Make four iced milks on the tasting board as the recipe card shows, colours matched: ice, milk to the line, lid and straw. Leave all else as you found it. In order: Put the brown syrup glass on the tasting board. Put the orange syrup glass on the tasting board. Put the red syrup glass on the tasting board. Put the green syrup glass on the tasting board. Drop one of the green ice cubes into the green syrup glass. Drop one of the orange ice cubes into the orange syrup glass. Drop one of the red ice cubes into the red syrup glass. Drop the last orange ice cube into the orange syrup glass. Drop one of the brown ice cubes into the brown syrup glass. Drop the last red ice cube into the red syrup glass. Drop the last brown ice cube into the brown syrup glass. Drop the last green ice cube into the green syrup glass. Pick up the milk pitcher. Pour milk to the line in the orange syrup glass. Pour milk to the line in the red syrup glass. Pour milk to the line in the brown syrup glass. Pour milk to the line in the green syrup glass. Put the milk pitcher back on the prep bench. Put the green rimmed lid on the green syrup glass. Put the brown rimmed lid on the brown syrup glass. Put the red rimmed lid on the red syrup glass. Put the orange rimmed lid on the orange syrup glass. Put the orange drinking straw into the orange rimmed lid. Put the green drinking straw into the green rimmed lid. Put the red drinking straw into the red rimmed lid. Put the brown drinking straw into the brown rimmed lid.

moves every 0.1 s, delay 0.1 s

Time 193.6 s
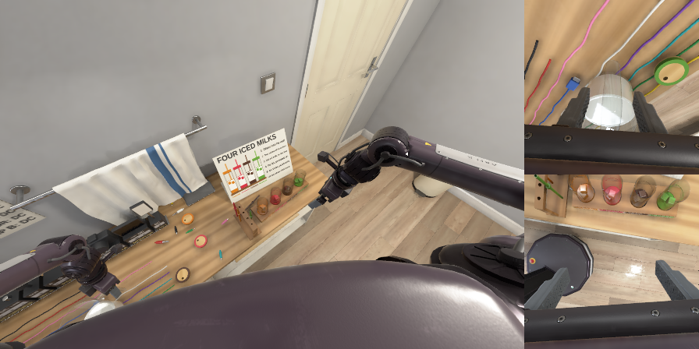C555 R554639326480597516563500577110e627559273 L362695252488594467594500465055e375572229

L497509494488500505500
L498511491492500504500
L498512491496500502500
L498512490
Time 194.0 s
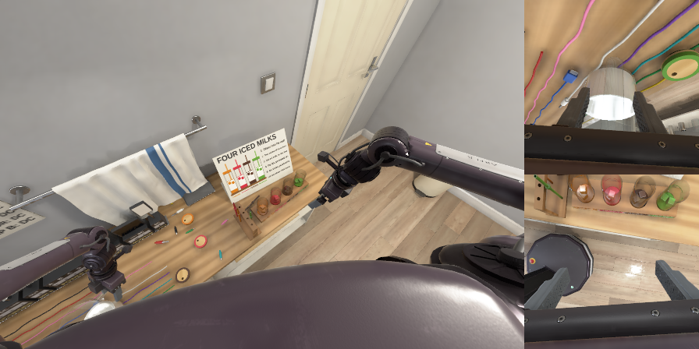C555 R554639326480597516563500577110e627559272 L361700249482585451594500465055e381581239

L498511492
L499506496
hold
L501500499
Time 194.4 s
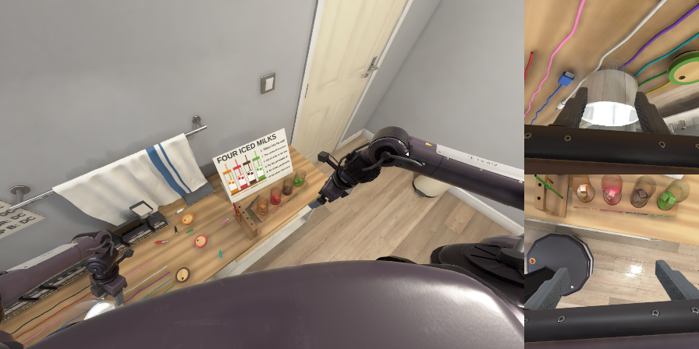C555 R554639326480597516563500577110e627559273 L360705247482585450594500465060e383585241

L501500499501500500460
L500499499500500500460
L500499499500500500460
hold
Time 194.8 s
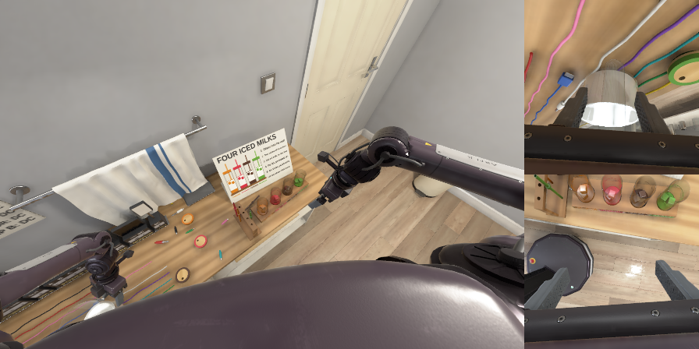C555 R554639326480597516563500577110e627559272 L360705246482585450594500465060e383585241

hold
hold
hold
hold
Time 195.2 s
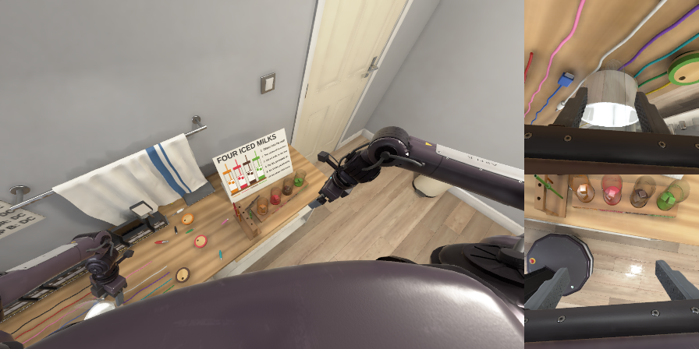C555 R554639326480597516563500577110e627559272 L360705246482585450594500465057e383585241

L500499499500500500460
L500499499500500500464
hold
hold
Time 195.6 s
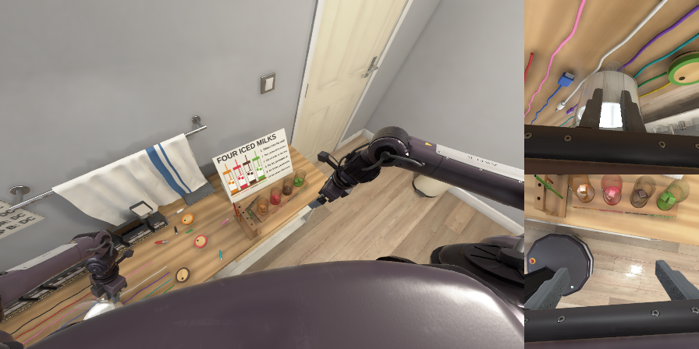C555 R554639326480597516563500577110e627559272 L360705247482585450594500465022e383585241

hold
hold
L500494498
L500488498
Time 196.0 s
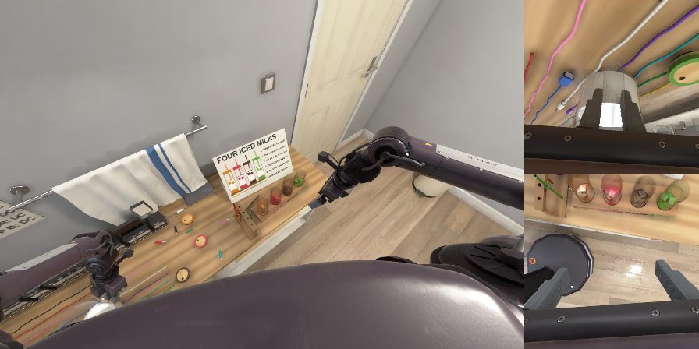C555 R554639326480597516563500577110e627559272 L360705247482585451594500465022e383585241

L500483497
L501481499
L501482499
L501485500
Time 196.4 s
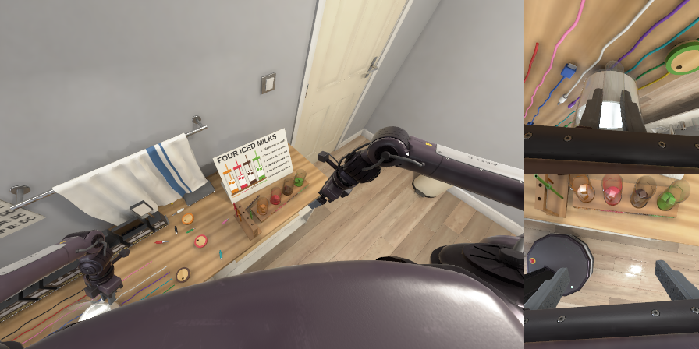C555 R554639326481597516563500577110e627559273 L360699246482586452594500465022e380580237

L501490499
hold
L501497499498500501500
hold
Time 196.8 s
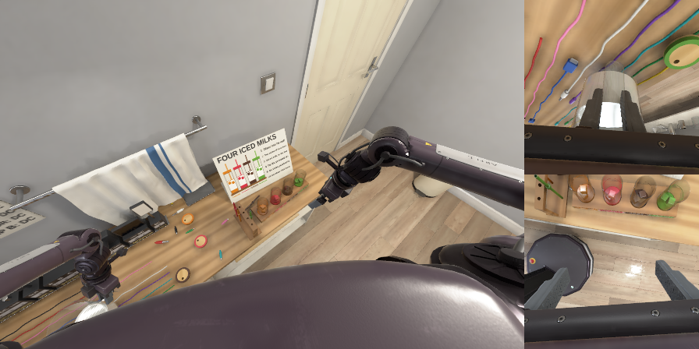C555 R554639326480597516563500577110e627559272 L360696246482586452594500465022e379578236

L501498499498500501500
hold
L502497499
L502496499
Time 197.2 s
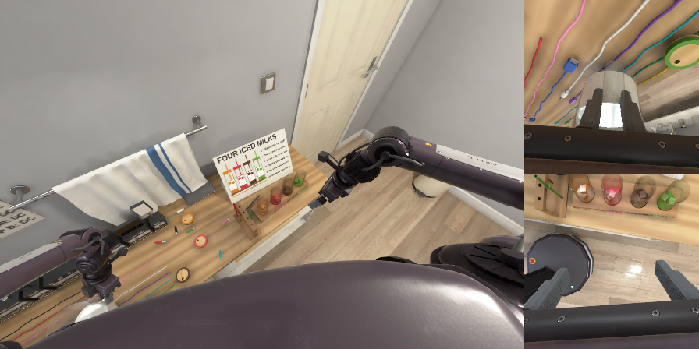C555 R554639326480597516563500577110e627559272 L360696246482585451594500465022e379578236

L501490499
L501484499498500501500
L501482499
L501485499
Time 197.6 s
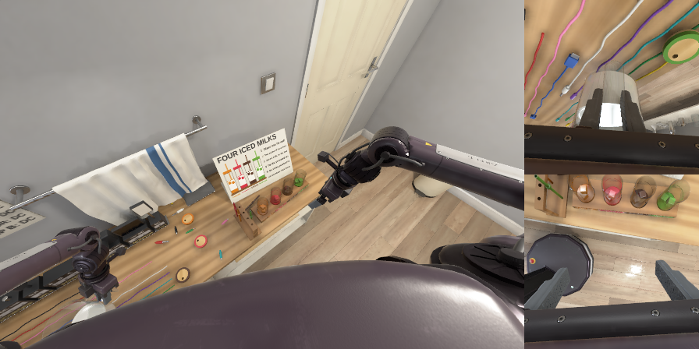C555 R554639326480597516563500577110e627559272 L360693246482585450594500465022e378576235

L501490499
hold
hold
hold
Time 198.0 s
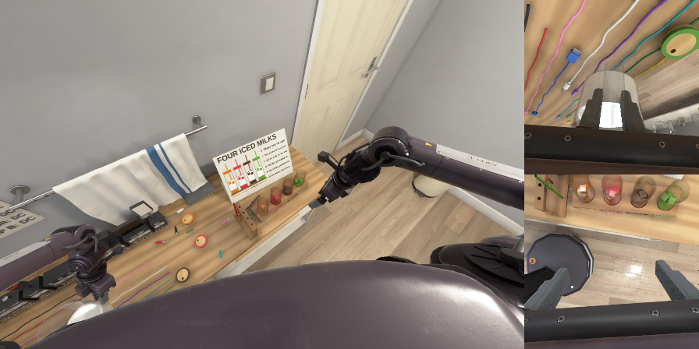C555 R554639326480597516563500577110e627559272 L360690247482585450594500465022e377574234

hold
hold
L501497498
hold
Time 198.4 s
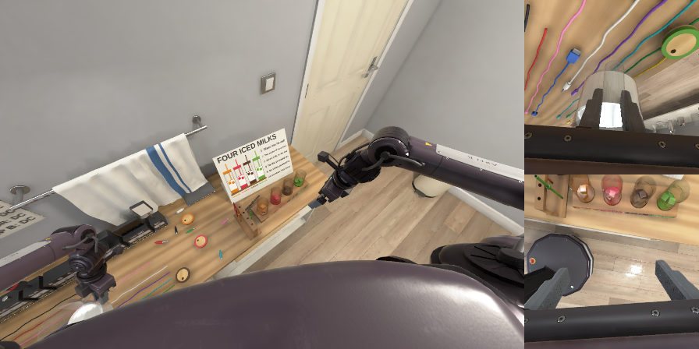C555 R554639326480597516563500577110e627559272 L360690246482585450594500465022e377574234

L501497498
hold
hold
hold
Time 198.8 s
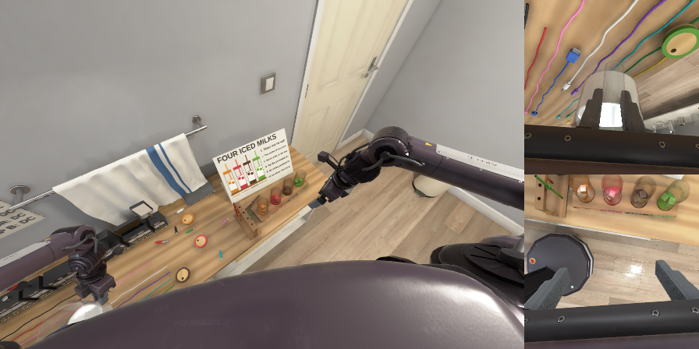C555 R554639326480597516563500577110e627559272 L360690246482585450594500465022e377574234

B502496500
B506488501
B510478501
B513470502
